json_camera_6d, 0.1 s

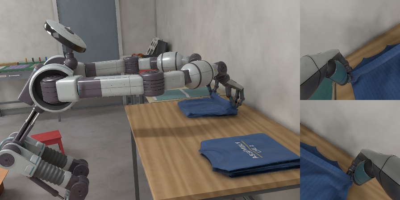R 497 23 1735, 6 95 29, 98 -11 18, 0, tips 11 58 149, 29 61 153, 4 70 156. L 432 -54 2013, 5 96 28, -98 11 -18, 0, tips 20 -48 154, 30 -64 155, 3 -61 154. Base. Camera 608, -5 -96 -28
{"right": {"position": [0.497, 0.023, 1.735], "rotation": [-0.200, -0.275, 0.940, 0.978, -0.112, 0.175], "gripper": 0.000, "thumb": [0.011, 0.058, 0.149], "index": [0.029, 0.061, 0.153], "middle": [0.004, 0.070, 0.156]}, "left": {"position": [0.432, -0.054, 2.013], "rotation": [0.202, 0.262, -0.943, -0.978, 0.107, -0.180], "gripper": 0.000, "thumb": [0.020, -0.048, 0.154], "index": [0.030, -0.064, 0.155], "middle": [0.003, -0.061, 0.154]}, "base": [0.000, 0.000, 0.000]}

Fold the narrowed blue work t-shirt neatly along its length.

{"right": {"position": [0.483, -0.002, 1.725], "rotation": [-0.195, -0.276, 0.941, 0.979, -0.109, 0.170], "gripper": 0.000, "thumb": [0.025, 0.083, 0.137], "index": [0.029, 0.044, 0.144], "middle": [0.006, 0.054, 0.148]}, "left": {"position": [0.420, -0.079, 2.004], "rotation": [0.197, 0.263, -0.945, -0.979, 0.103, -0.176], "gripper": 0.000, "thumb": [0.026, -0.088, 0.135], "index": [0.028, -0.039, 0.143], "middle": [0.007, -0.050, 0.148]}, "base": [0.000, 0.000, 0.000]}
